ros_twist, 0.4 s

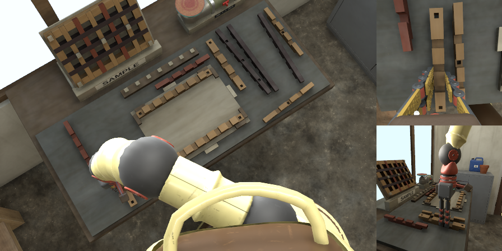R 330 433 44, 0 0 -100, 37 -93 0, 24. Camera 73 235 1479, 28 -3 -96, -15 -99 -1

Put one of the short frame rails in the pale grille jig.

twist: {linear: {x: 0.005, y: -0.004, z: 0.069}, angular: {x: 0.00, y: 0.00, z: 0.00}}
gripper: {position: 0.000}
